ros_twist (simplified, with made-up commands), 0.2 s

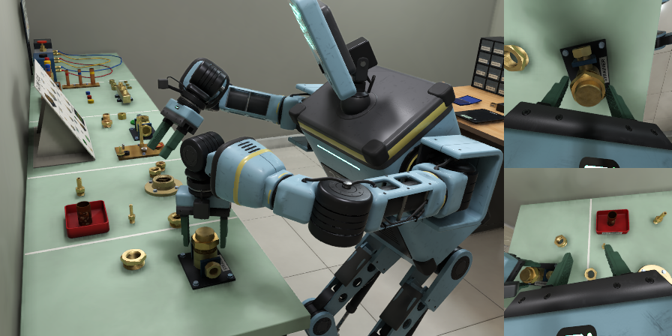R 566 -199 208, 67 8 -74, 11 -99 -1, 60. L 546 32 73, 1 1 -100, -86 52 0, 69. Base. Camera 898 894 655, -43 -81 -40, -88 47 2

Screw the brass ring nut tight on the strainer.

right_twist: {linear: {x: 0.000, y: 0.000, z: 0.000}, angular: {x: 0.00, y: 0.00, z: 0.00}}
right_gripper: {position: 0.060}
left_twist: {linear: {x: 0.000, y: 0.000, z: 0.000}, angular: {x: -0.03, y: -0.02, z: 2.06}}
left_gripper: {position: 0.069}
cmd_vel: {linear: {x: 0.000, y: 0.000}, angular: {z: 0.00}}
